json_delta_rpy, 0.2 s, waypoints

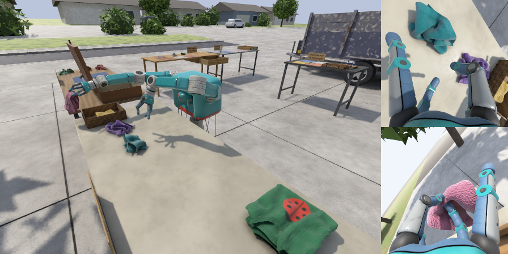R 871 -289 249, 98 -1 -20, -20 1 -98, 3, tips 0 -9 123, 85 0 118, 0 8 120, -83 0 119. L 548 156 162, 49 0 -87, 87 0 49, 34, tips 0 24 123, 92 0 112, 0 -23 123, -92 0 112. Base. Camera 892 1174 640, -50 -72 -49, -82 58 -1

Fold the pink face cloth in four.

{"right": {"position": {"x": 0.1, "y": 0.9, "z": 1.1}, "rotation": {"roll": 0.0, "pitch": -0.1, "yaw": 0.0}, "grip": 0.00, "thumb": {"thumb_x": 0.0, "thumb_y": 17.2, "thumb_z": -11.2}, "index": {"index_x": -0.2, "index_y": 0.0, "index_z": 0.5}, "middle": {"middle_x": 0.0, "middle_y": -17.0, "middle_z": -10.5}, "ring": {"ring_x": -1.7, "ring_y": 0.0, "ring_z": -1.3}}, "left": {"position": {"x": -0.1, "y": 0.0, "z": 0.0}, "thumb": {"thumb_x": 0.0, "thumb_y": 0.2, "thumb_z": -0.1}, "index": {"index_x": 3.9, "index_y": 0.0, "index_z": -3.9}, "middle": {"middle_x": 0.0, "middle_y": -0.1, "middle_z": 0.0}, "ring": {"ring_x": -3.9, "ring_y": 0.0, "ring_z": -3.9}}, "base": {"forward": -0.2, "left": 0.0, "turn_left": 0.0}}
